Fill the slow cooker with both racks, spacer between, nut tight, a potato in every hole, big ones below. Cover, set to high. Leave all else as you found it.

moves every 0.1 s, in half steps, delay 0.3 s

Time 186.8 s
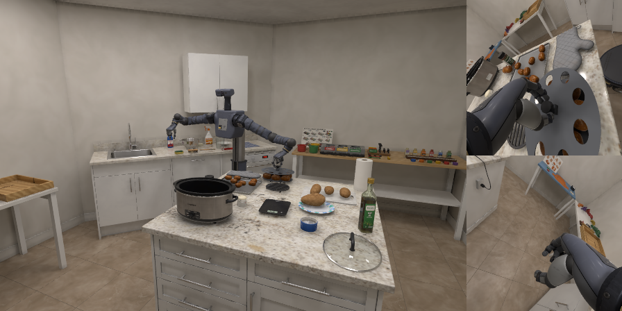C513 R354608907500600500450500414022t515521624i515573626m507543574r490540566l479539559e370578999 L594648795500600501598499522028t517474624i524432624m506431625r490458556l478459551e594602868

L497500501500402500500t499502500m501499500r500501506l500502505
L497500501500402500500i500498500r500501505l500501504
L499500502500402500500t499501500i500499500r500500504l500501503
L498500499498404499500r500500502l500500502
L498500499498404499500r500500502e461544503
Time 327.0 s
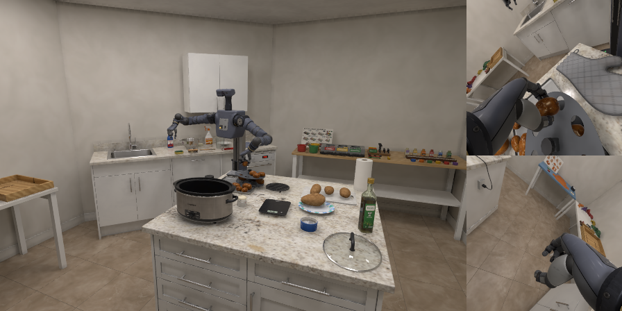C513 R356608907500600500450500413022t515521624i515573626m507543574r490540566l479539559e371578999 L526642784499600500586500449033t515477624i523430626m507429625r490458557l479459552e576601840

L500484507500456500500
L499486509500444500500
L497490510500438500500
L496496511500436500500
L497500510500436500500
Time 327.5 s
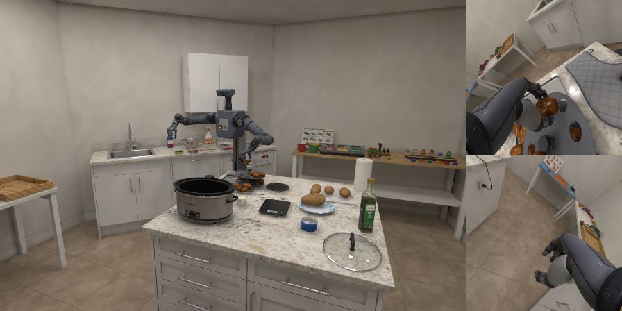C513 R356608907500600500450500413022t515521624i515573626m507543574r490540566l479539559e371578999 L526639785500600500596500473033t515477624i523430626m507429625r490458556l478458551e579603844

L497500510500438500500
L497500510500438500500
L497502510500436500500
L497514510500436500500
L497528510500440500500
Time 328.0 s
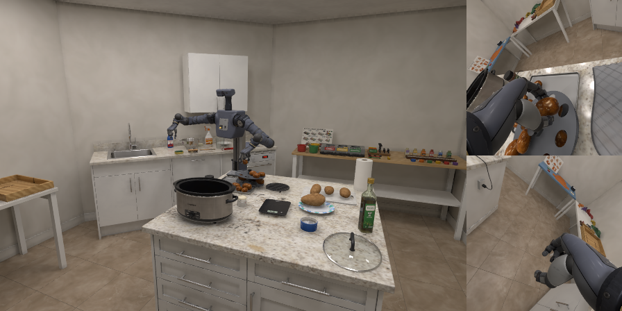C513 R356608907500600500450500413022t515521624i515573626m507543574r490540566l479539559e371578999 L525638788500600499595500532033t515477624i523430626m506429625r490458556l478458551e584612858

L496546507500458500500
L498556503500476500500
L499552502500488500500
L499540502t501486497i499508498m500507498
L500520500t500495499i500503499m500502499
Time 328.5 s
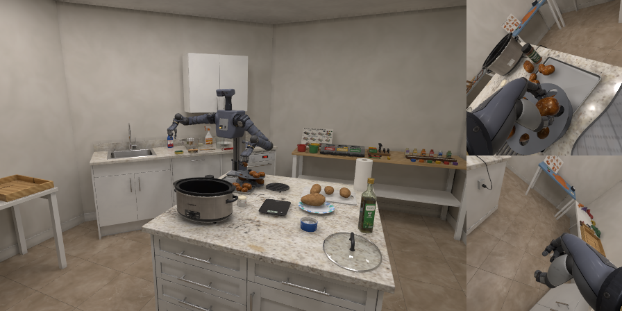C513 R356608907500600500450500413022t515521624i515573626m507543574r490540566l479539559e371578999 L524646790500600500568500573033t515477624i523430626m506429625r490458556l478458551e583620870

L502506501t500501500i500499500m500499500
Lt500502500i500498500m500498500
Lt500503500i500496500m500497500
Lt500504500i500496500m500496500
Li500495500r500500503l500502503
